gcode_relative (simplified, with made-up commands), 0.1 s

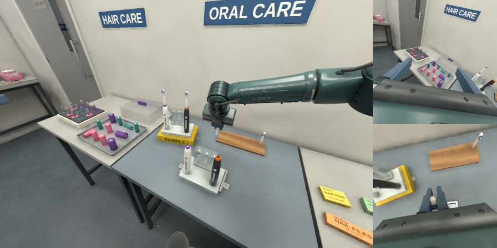R 574 -167 191, 44 -23 -87, -46 -89 0, 12. L 413 464 392, 97 11 -19, 12 -99 4, 110. Base. Head -3 34. Camera 118 -5 521, 82 -4 -57, -5 -100 0

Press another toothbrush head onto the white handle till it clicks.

T1 G91 G1 X-11.8 Y17.5 Z9.8 A0.0 B-0.1 C-0.3 S0.0
